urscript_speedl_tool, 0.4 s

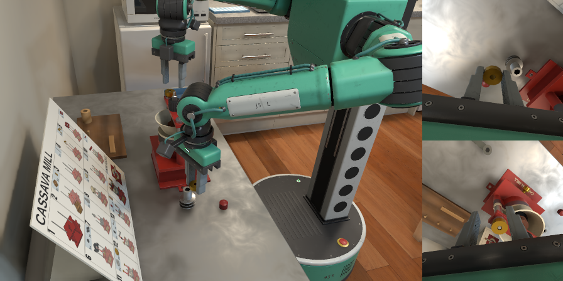R -88 414 934, 0 100 1, 90 0 -44, 42. L -11 531 623, 0 100 1, -62 -1 78, 28. Camera 655, 3 55 84, 100 -5 0

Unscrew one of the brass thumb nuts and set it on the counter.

speedl(in_tool([-0.075, 0.017, 0.010, 0.00, -0.01, 0.43]), a=5) # right
rq_move(158) # right
speedl(in_tool([0.022, -0.058, 0.198, 0.01, 0.01, 0.78]), a=5) # left
rq_move(255) # left
